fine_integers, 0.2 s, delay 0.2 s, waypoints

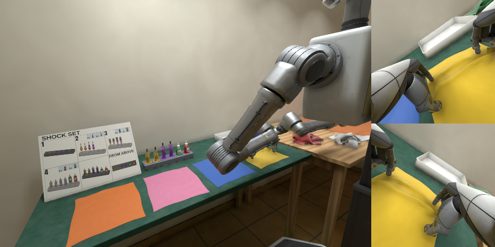R 420 -121 26, 0 8 -100, 100 -5 -1, 39, tips 12 13 134, 16 89 136, 6 47 80, -11 43 71. L 430 51 28, 0 -8 -100, -100 5 -1, 38, tips 13 -13 134, 16 -88 135, 7 -47 80, -11 -43 71. Base. Camera -236 790 482, 87 -43 -25, -46 -89 -6
42011,-12060,2643,-22279,-21234,-866,3862,1243,1315,13413,1640,8886,13562,638,4709,8041,-1070,4345,7139,42968,5142,2844,21245,-22352,957,3804,1252,-1341,13367,1595,-8830,13496,652,-4701,8028,-1084,-4347,7114,0,0,0

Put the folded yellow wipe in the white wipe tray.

42022,-12129,2441,-22385,-21150,-892,3894,1276,1321,13418,1671,8853,13566,685,4709,8048,-1069,4346,7205,42912,5133,2602,21169,-22363,952,3720,1223,-1377,13392,1590,-8836,13492,653,-4700,8093,-1065,-4344,7032,-1,-2,8
